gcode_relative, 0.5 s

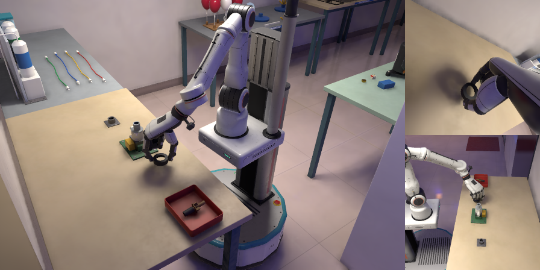R 512 56 41, 0 0 -100, 80 -60 0, 31, tips 21 29 177, 22 102 178, 9 62 96, -14 58 86, -30 57 78. Base. Camera 1058 938 866, -54 -62 -57, -76 65 1

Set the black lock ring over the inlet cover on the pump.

G91 G1 X-0.8 Y-28.3 Z38.3 A0.3 B0.0 C21.8 S16.0
M100 (middle) 0.0 0.9 -5.3
M100 (ring) -0.8 0.6 -3.7
M100 (little) -1.1 1.9 -5.2
